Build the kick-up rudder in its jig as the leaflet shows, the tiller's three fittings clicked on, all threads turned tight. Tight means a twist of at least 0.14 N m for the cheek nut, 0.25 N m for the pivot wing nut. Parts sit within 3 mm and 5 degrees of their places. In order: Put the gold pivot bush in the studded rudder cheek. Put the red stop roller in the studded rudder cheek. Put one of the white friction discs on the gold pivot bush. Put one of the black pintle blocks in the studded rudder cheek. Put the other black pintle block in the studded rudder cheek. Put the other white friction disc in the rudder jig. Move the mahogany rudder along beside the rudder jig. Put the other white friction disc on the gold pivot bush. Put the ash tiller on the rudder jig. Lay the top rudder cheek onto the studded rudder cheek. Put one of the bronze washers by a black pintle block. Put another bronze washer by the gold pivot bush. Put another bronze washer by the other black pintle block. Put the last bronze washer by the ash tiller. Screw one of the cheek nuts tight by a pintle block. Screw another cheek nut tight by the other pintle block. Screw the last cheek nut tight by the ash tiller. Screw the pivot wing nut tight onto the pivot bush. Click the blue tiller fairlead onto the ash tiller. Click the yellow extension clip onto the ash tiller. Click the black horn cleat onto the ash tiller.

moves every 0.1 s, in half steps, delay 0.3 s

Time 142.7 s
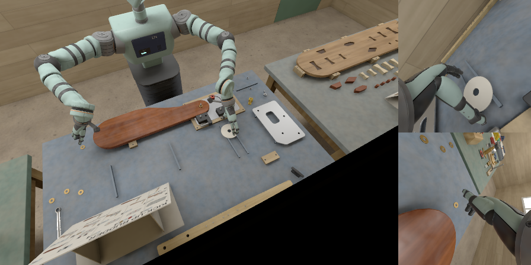C559 R362687364503594533410517460000t554580567i520567588m504571593e332629415 L531699379502600496459504591080t513517600i518405601m504405602e529645476

L504522489
L503528492
L503526497498500501500
L500520500
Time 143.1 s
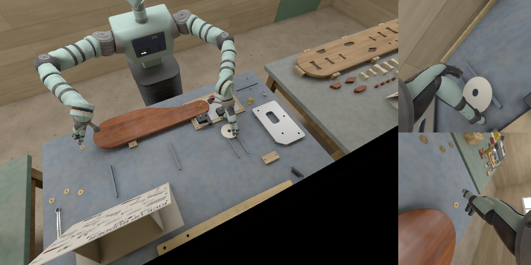C559 R362687364503594533410517460000t554580567i520567588m504571593e332629415 L531701377502600496459504591080t513517600i518405601m504405602e527647474

L499518503
L500514504
L500510504
L499506503
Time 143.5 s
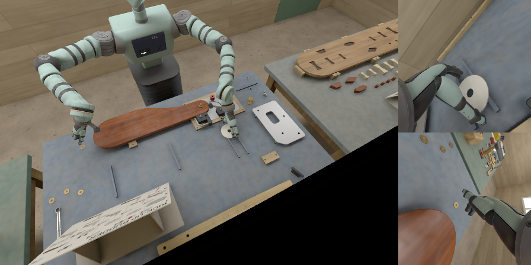C559 R362687364503594533410517460000t554580567i520567588m504571593e332629415 L532707376501600496459504591080t513517600i518405601m504405602e526650473

hold
hold
L500496504
Lt500497502i500502501m500503502
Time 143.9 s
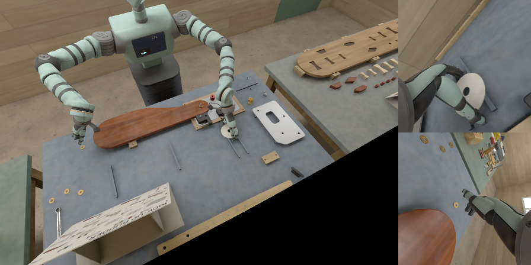C559 R362687364503594533410517460000t554580567i520567588m504571593e332629415 L532709376501600496459504591080t513517600i518405601m504405602e526652473

Lt500495503i500504503m500506503
Lt500494503
Lt500493503i500505503m500506502
Lt500494502i500507502m500506500
Lt500495502i500506502m500505500
Lt500501500m500499500
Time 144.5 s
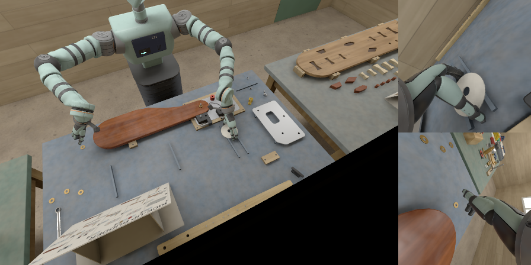C559 R362687364503594533410517460000t554580567i520567588m504571593e332629415 L532709376501600496459504591080t513513602i518408603m504410605e526651473

Lt500497501i500498500m500499500
Lt500497501
Lt500495502i500501500m500503500
Lt500496501
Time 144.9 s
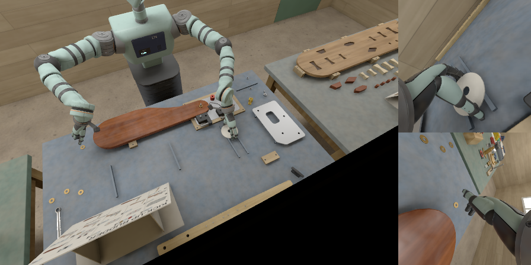C559 R362687364503594533410517460000t554580567i520567588m504571593e332629415 L532709376501600496459504591080t513511603i518412605m504412605e526651473

L502490504
L502482504
L499476503i500499499m500501500
L497472503
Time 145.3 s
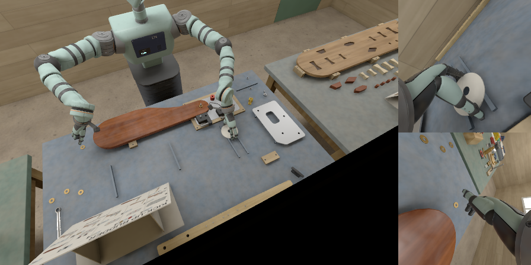C559 R362687364503594533410517460000t554580567i520567588m504571593e332629415 L532708377501600496459504591080t513511603i518414605m504413605e526651473

L500456504
L496440506
L479430523
L463428543e523450527
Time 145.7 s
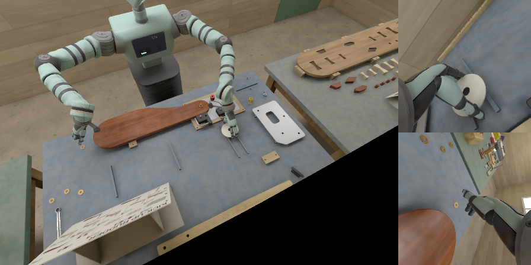C559 R362687364503594533410517460000t554580567i520567588m504571593e332629415 L532704377501600496459505591080t513511603i518414605m503414605e527648474

L445448562e527454536
L430472574e524462538
L426486578e519472533
L425496581
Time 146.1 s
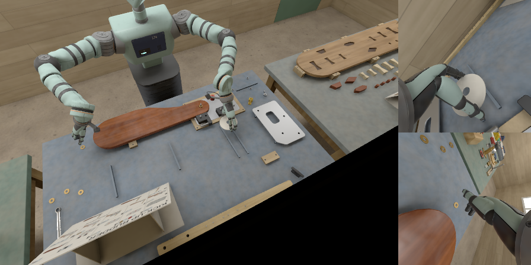C559 R362687364503594533410517460000t554580567i520567588m504571593e332629415 L526689382502600495459505591080t513510603i518414605m503413605e532638481

L423502581
L424502579
L433512570
L447522557
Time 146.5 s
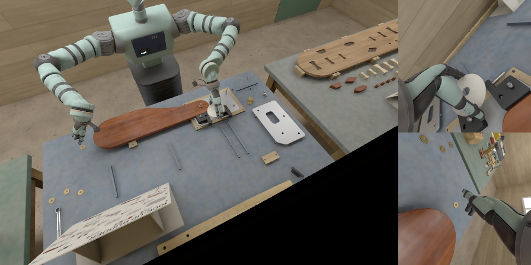C559 R362687364503594533410517460000t554580567i520567588m504571593e332629415 L507688401502600494459506591080t513510603i518414605m503413605e536632488

L466530537
L486530517
L496520506
hold
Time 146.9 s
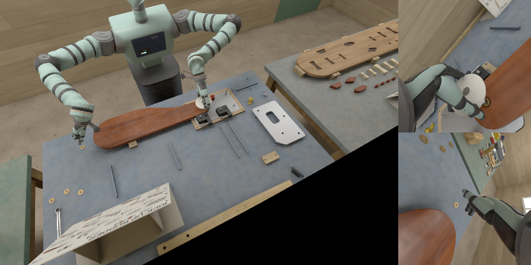C559 R362687364503594533410517460000t554580567i520567588m504571593e332629415 L496691413502600495459505591080t513510603i518414605m503413605e537633489

hold
hold
L500498504
hold
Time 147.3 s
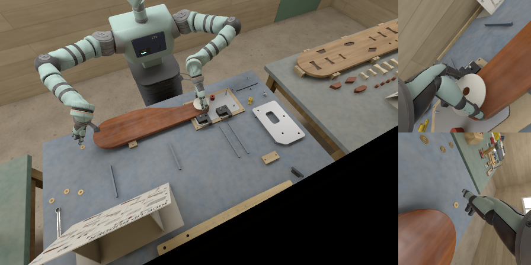C559 R362687364503594533410517460000t554580567i520567588m504571593e332629415 L495695414501600496459505591080t513510603i518414605m503413605e537634489

hold
hold
hold
L496496502497500508500
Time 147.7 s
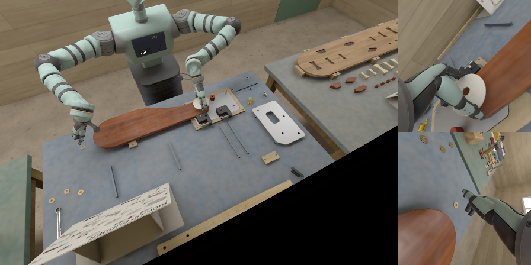C559 R362687364503594533410517460000t554580567i520567588m504571593e332629415 L495695414501600496459505591080t513510603i518413605m503413605e537634489

L496498502495500513500
L499502503498500510500
L499504503
L499510503
L501516502
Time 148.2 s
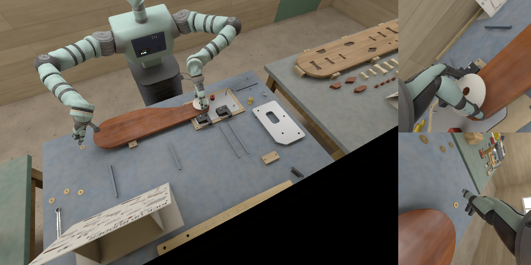C559 R362687364503594533410517460000t554580567i520567588m504571593e332629415 L494696414495600494459504591080t513510603i518413605m503413605e538635490

L501518502
L499514503
L499506503
hold
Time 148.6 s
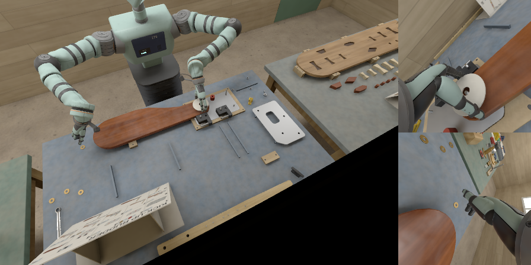C559 R362687364503594533410517460000t554580567i520567588m504571593e332629415 L494699414495600494459503591080t513510603i518413605m503413605e538638490

L501500502
hold
hold
Lt500499500
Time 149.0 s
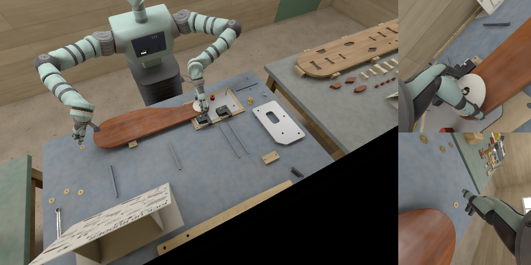C559 R362687364503594533410517460000t554580567i520567588m504571593e332629415 L494700414495600494459504591080t513510603i518413605m503414605e538638490

Lt500501500m500499500
Lt500501500i500498500m500498500
Lt500502500i500497499m500497500
Lt500501500i500496499m500496500
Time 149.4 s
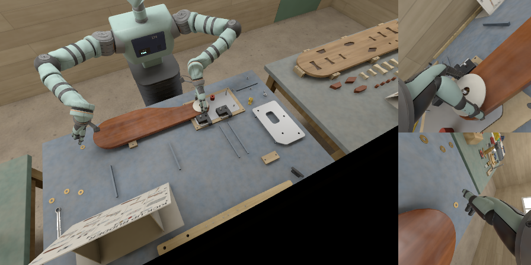C559 R362687364503594533410517460000t554580567i520567588m504571593e332629414 L494700414495600494459504591080t513512603i518413605m503414605e538638490

Lt500504498i500494497m500492498
Lt500503498i500495497m500490497
Lt500502499i500497498m500489497
Lm500489497
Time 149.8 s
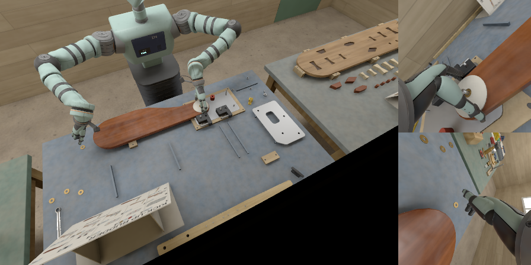C559 R362687364503594533410517460000t554580567i520567588m504571593e332629414 L494700414495600494459504591080t513513602i518410604m503414605e538638490

Lt500499500m500488497
Lt500499500m500488497
Lm500488497
Lm500487497
L502496499
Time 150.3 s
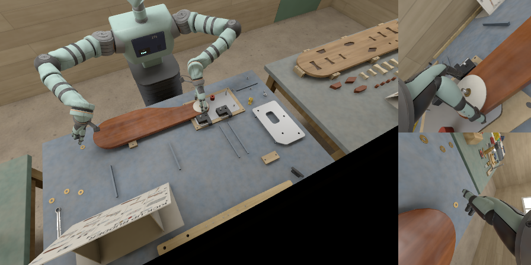C559 R362687364503594533410517460000t554580567i520567588m504571593e332629414 L494700414495600494459504591080t513514601i518410604m503410603e538638490

L502482499m500487497e497486499
L502466499m500486497
L500450500m500500501
L499442503m500508502
L498460505i500497498m500509502
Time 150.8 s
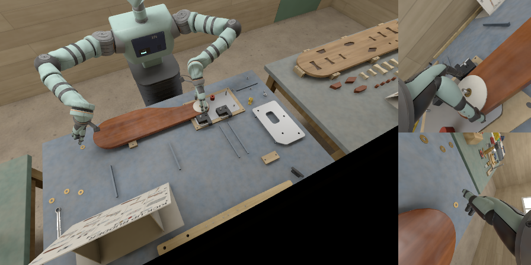C559 R362687364503594533410517460000t554580567i520567588m504571593e332629414 L494698414495600494459504591080t513514601i518410604m503399601e538636490

L500484504m500506501
hold
L503496501
hold
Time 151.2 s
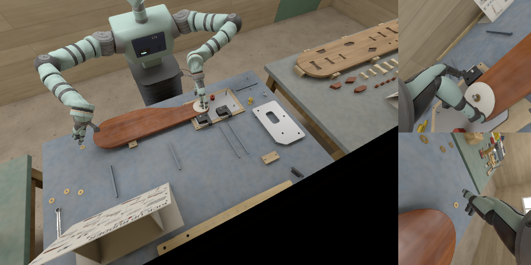C559 R362687364503594533410517460000t554580567i520567588m504571593e332629415 L494689414495600494459504591080t513515601i518410604m503405603e538631491

hold
hold
B502500497
B510501488
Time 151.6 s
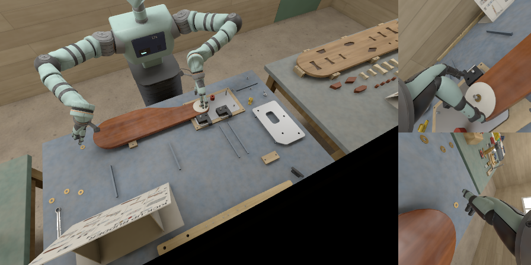C559 R362687364503594533410517460000t554580567i520567588m504571593e332629415 L494689414495600494459503591080t513514601i518410604m503406603e538631492

B521502476
B531503464
L503504492 B539503453
B547503444
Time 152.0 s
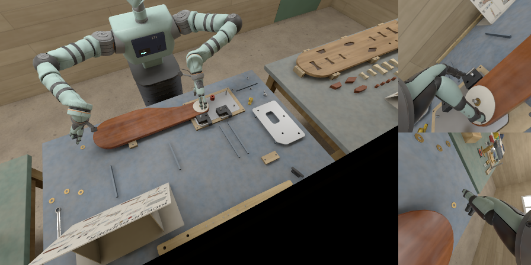C559 R356686362505595532408517465000t554580567i520567588m504571593e331629413 L491689405495600494464504593080t513514601i518410604m503406603e539631482

B553504438
B556504434
B557503433
B556503433
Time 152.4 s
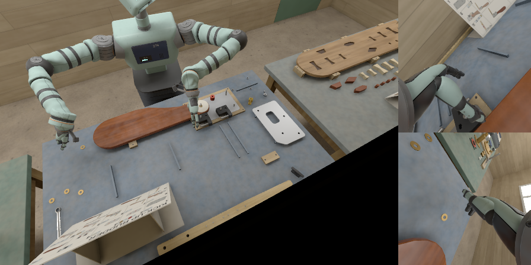C559 R341687354510594531404517479000t554580567i520567588m504571593e322629410 L481689376494600495478503598080t513514601i518410604m503406603e539631444

B553503436
B549503443
B542503452
B533502461
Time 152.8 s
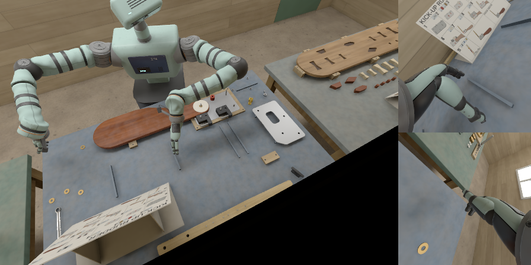C559 R319687349516594529401517499000t554580567i520567588m504571593e311629409 L460690343493600497499503600080t513514601i518410604m503406603e531631397

B522502473
B512501486
hold
hold
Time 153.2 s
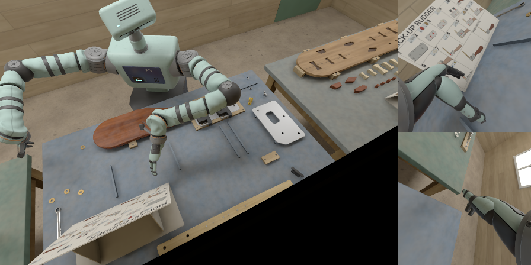C559 R305688348520594527402517511000t554580567i520567588m504571593e305629409 L444690324493600498511503599080t513514601i518410604m503406603e521631370

hold
hold
hold
hold
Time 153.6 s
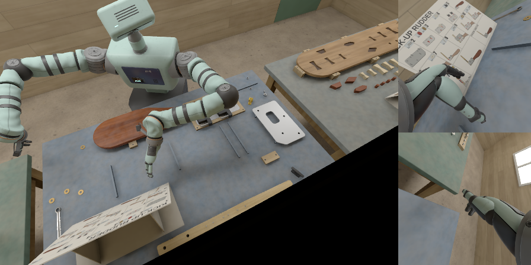C559 R304687350520594526402517512000t554580567i520567588m504571593e304629408 L443689325492600497512504599080t513514601i518410604m503406603e520631368

hold
hold
hold
hold
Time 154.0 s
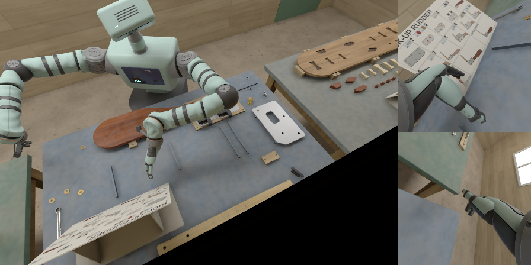C559 R304687349520594526402517512000t554580567i520567588m504571593e304629408 L443689324492600498512503599080t513514601i518410604m503406603e520631368

Rt502498501i499501502
Rt510483511i499505510m500502503
Rt506457527i499513516m500506507
Rt484433535i499518513m500511509
Rt452426527i499513507m500516509
